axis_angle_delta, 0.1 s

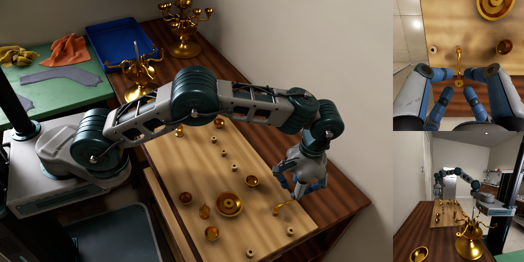R 647 -305 129, 0 0 -100, 63 78 0, 34, tips 0 -26 158, 27 0 158, 0 26 157, -27 0 158. Base. Camera 223 -656 853, 24 65 -72, 94 -35 -1

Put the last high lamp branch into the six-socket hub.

position: 0.0 0.0 -0.7; gripper: 3.4; index: 0.0 0.0 0.0; middle: 0.0 0.0 0.0; ring: 0.0 0.0 0.0
base: 0.0 0.0 0.0
